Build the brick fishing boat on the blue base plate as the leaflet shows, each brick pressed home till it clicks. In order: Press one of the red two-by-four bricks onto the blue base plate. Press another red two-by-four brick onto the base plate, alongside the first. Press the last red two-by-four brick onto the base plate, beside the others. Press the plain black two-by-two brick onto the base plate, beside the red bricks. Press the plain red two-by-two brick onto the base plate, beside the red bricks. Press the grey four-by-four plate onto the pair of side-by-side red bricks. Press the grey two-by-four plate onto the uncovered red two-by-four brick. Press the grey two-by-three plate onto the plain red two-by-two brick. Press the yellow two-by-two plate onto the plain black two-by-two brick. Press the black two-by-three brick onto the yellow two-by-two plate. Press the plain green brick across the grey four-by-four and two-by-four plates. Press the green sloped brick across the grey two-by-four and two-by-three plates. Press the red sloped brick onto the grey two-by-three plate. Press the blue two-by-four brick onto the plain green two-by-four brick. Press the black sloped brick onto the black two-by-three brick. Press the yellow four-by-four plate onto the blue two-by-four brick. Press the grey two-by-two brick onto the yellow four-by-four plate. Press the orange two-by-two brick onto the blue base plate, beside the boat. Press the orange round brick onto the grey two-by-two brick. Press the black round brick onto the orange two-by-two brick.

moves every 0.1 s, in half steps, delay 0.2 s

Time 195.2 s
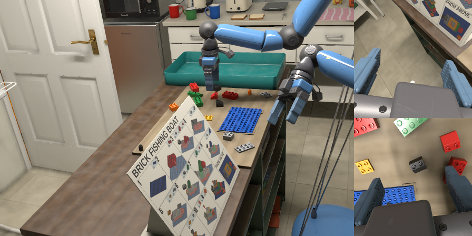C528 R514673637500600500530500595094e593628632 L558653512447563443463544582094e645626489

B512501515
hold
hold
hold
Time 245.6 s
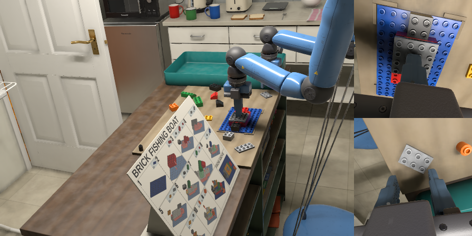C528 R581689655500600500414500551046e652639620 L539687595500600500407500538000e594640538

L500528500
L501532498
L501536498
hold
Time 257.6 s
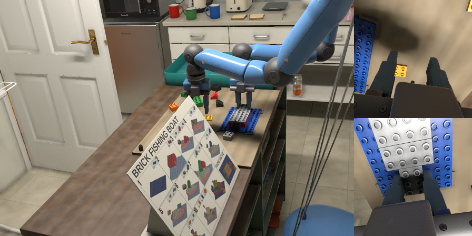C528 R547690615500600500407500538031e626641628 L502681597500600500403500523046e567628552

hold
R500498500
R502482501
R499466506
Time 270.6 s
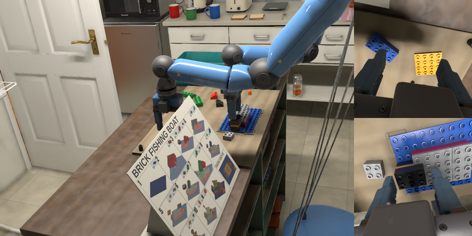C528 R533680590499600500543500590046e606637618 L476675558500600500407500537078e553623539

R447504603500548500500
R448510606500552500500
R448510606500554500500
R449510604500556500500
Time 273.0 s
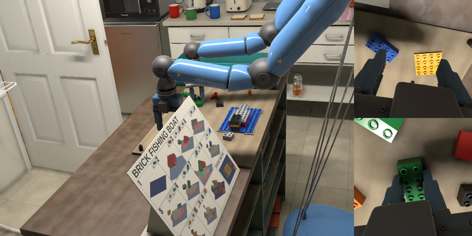C528 R502695649500600500599500512031e580624637 L476675559500600500407500537078e553623539

R504482497500496500500
R508466488500492500500
R527460465500480500500
R549462440500466500500
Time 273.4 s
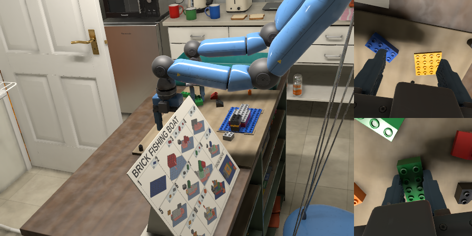C528 R503691648500600500599500515031e582625637 L476675559500600500407500537078e553623539

R564468423500452500500
R573476414500444500500
R574482412500440500500
R573484411499436497500
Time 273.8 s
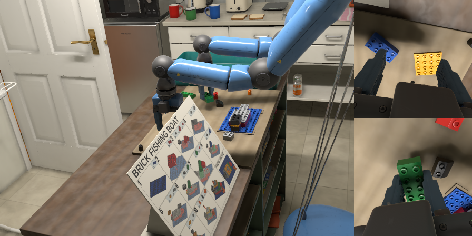C528 R516684633499600500589501547031e596634630 L476675559500600500407500537078e553623539

R573484411499438497500
R573486411499440497500
R570494417498448499500
R563504426500458500500
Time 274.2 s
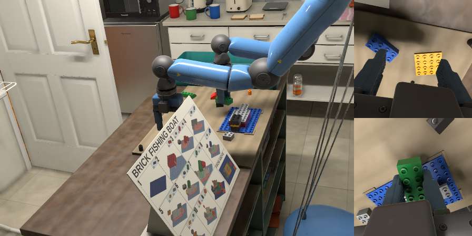C528 R532680614500600500558500582031e610638625 L476675559500600500407500537078e553623539

R542518449500472500500
R520526474498484499500
R507520490
hold
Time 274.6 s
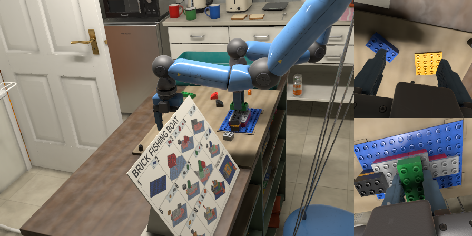C528 R542683602500600500538500593031e617640624 L476675558500600500407500537078e553623539

hold
hold
hold
hold
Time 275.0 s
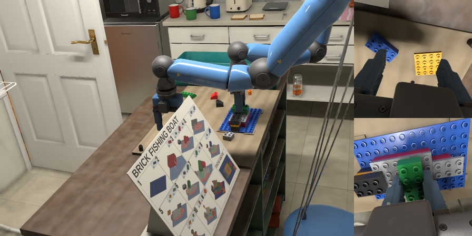C528 R542684602500600500537500593031e617640624 L476675559500600500407500537078e553623539

R502502501
R502504501501500498500
R500506500
R501504498
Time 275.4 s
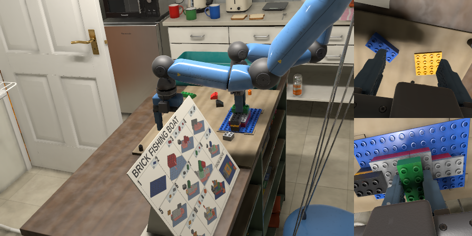C528 R542685602500600500537500593031e617640624 L476675559500600500407500537078e553623539

R503504499
R500506500
R500510500
R500516500
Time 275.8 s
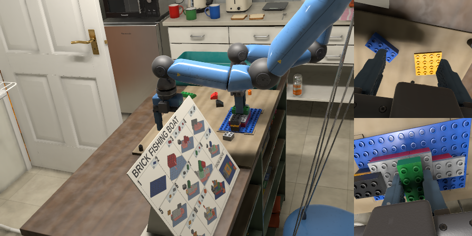C528 R542686602500600500537500593031e617640624 L476675559500600500407500537078e553623539

R500522500500500500500
R500528500
R500524500
hold
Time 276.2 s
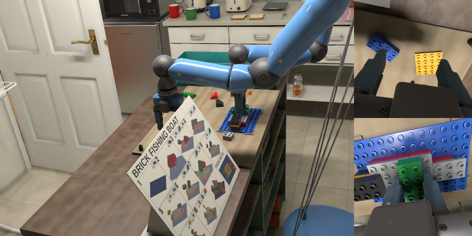C528 R542687602500600500538500593031e617640624 L476675559500600500407500537078e553623539

R500514500
R502506501
R502504501
hold
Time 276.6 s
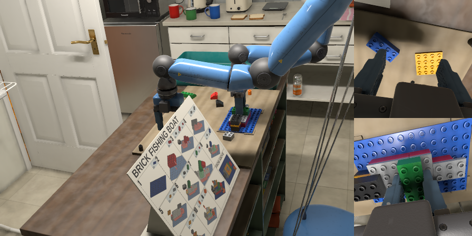C528 R542687602500600500538500593031e618640624 L476675559500600500407500537078e553623539

hold
hold
R500502500501500498510
R500502500501500498509
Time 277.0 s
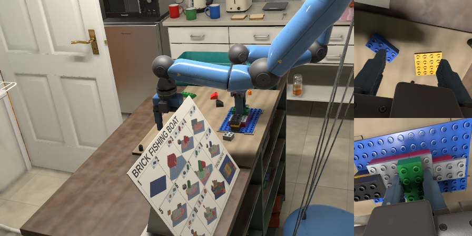C528 R542687602500600500538500593031e618640624 L476675559500600500407500537078e553623539

hold
hold
hold
hold
R502498501 L500496500501500503500
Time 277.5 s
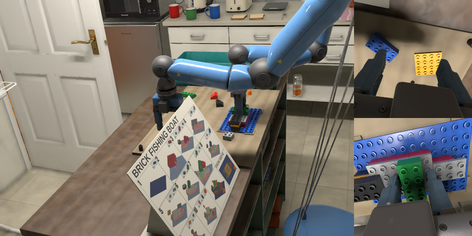C528 R542687602500600501538499593040e618640624 L476675559500600500407500537078e553623539

R502482501 L497478501505500516500
R498464504500498500500 L495452502507502526500
R486458522499488502500 L496422500506504523500
R473464549500476500538 L499398502503506513500
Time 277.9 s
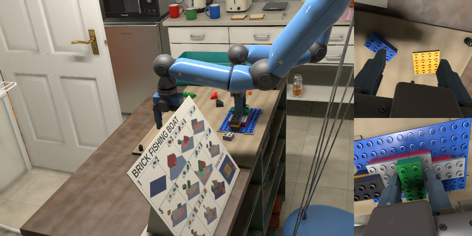C528 R542684602501600501537499593040e617640624 L475672559492600502408492538078e557626537

R455482578500462500500 L510396503498516508500
R439498601498450499500 L521410502498524508500
R435508608500440500500 L538452501498526508500
R434508610502434501500 L554496501496528507500
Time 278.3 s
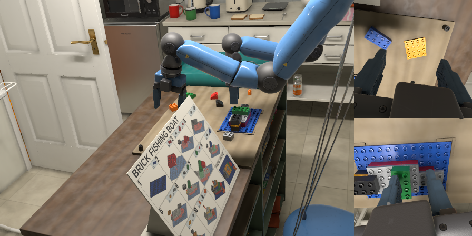C528 R534679615500600500516500599040e610638627 L476650559481598505413481546078e558627538

R437508609502432501500 L559546499493534501500
R437508609502432501500 L553582498491538495500
R437510609502432501500 L537606499489538495500
R434512610500434500500 L521618499492536494500
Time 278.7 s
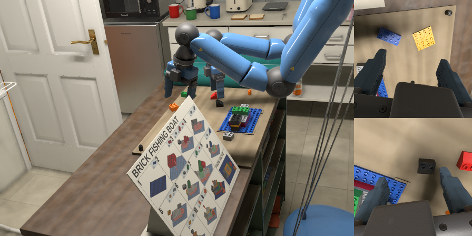C528 R520680640500600500466500594078e596634633 L487653559479598506427480565078e569633535

R435516608500442500500 L509618500495524493500
R440522600502450501500 L503610499496510491500
R458530568501464503500 L505586498494502481500
R476534537501480503500 L509558496491500473500
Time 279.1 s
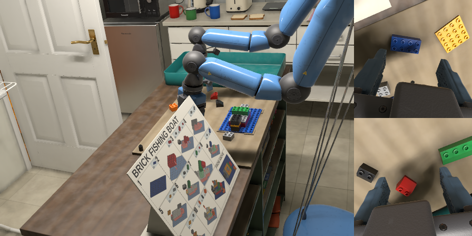C528 R506684664501600499427501569078e580623644 L492679559486599505442488581078e575636534

R490524515502490501500 L506526496494500481500
hold
hold
hold
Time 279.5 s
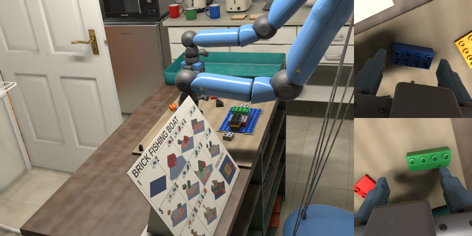C528 R501689672501600500418501557078e576619647 L493690559500600500442500582078e569633536

hold
hold
R502484517500508500500 L496492516500502500500
R507468535500518500500 L492482534500506500500
